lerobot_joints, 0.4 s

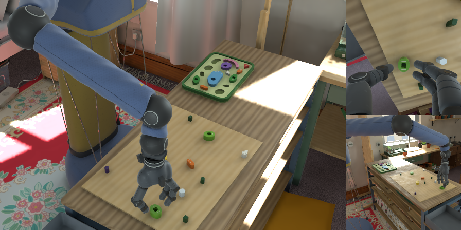R joints 98 52 -121 72 -68 12 40, 843 -608 62, 0 1 -100, 33 95 0, 49, tips 0 -37 176, 15 35 178, -15 35 178. Torso joints 787. Base. Camera 1455 -1329 1185, -47 62 -63, 79 61 1
{"j1.pos": 98.1, "j2.pos": 52.1, "j3.pos": -121.3, "j4.pos": 71.9, "j5.pos": -67.5, "j6.pos": 12.3, "j7.pos": 39.9, "grip.pos": 32, "thumb_x.pos": 0.0, "thumb_y.pos": -36.6, "thumb_z.pos": 176.5, "index_x.pos": 15.2, "index_y.pos": 35.3, "index_z.pos": 177.7, "middle_x.pos": -15.2, "middle_y.pos": 35.2, "middle_z.pos": 177.8, "t1.pos": 787.3, "forward.pos": 0.0, "left.pos": 0.0, "turn_left.pos": 0.0}

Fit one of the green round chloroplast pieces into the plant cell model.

{"j1.pos": 97.0, "j2.pos": 51.9, "j3.pos": -121.4, "j4.pos": 71.8, "j5.pos": -66.3, "j6.pos": 11.6, "j7.pos": 38.8, "grip.pos": 29, "thumb_x.pos": 0.0, "thumb_y.pos": -33.6, "thumb_z.pos": 176.5, "index_x.pos": 15.2, "index_y.pos": 32.3, "index_z.pos": 177.7, "middle_x.pos": -15.2, "middle_y.pos": 32.2, "middle_z.pos": 177.8, "t1.pos": 787.3, "forward.pos": 0.0, "left.pos": 0.0, "turn_left.pos": 0.0}
